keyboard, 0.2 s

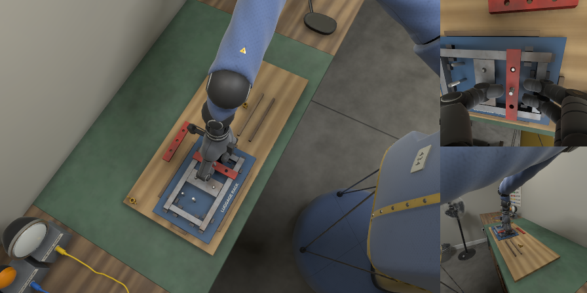R -63 949 319, -9 99 -15, 51 17 85, 33, tips 0 -29 159, 15 26 160, -15 27 160. Base. Camera 992, -5 93 37, 100 5 0

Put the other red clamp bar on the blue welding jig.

> a8 r5 w8 e8 j1
